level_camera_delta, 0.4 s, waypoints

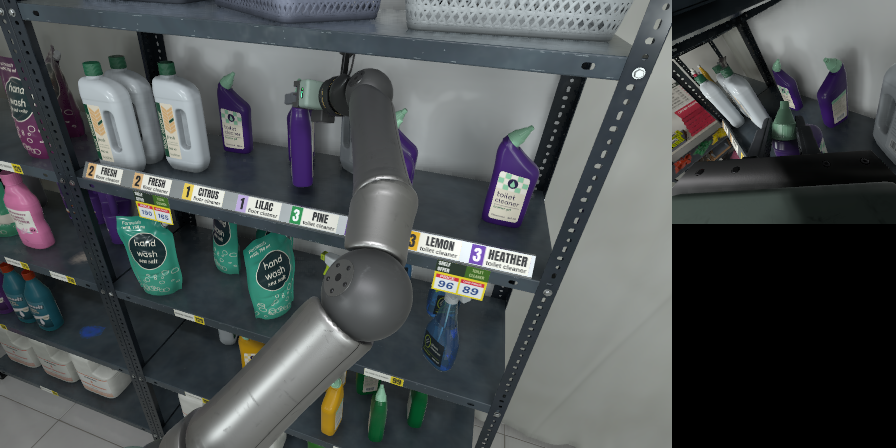R -70 249 849, -58 29 76, 81 27 52, 29. Base. Camera 1240, 2 54 84, 100 -3 0

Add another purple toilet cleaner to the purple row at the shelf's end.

R592467394499546500471 B500500500
